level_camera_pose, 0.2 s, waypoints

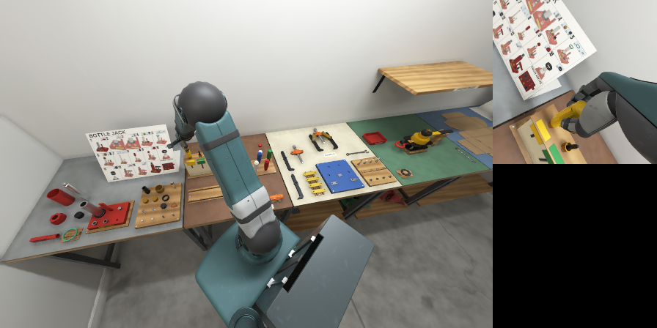R -325 642 610, 0 100 0, -58 0 82, 19, tips 16 28 124, 22 63 126, 4 63 125. Base. Head -46 52. Camera 866, 0 79 62, 100 0 0
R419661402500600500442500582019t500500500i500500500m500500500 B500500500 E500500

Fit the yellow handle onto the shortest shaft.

R419661402500600500442500582021t500498500i501502500m500502500 E501500
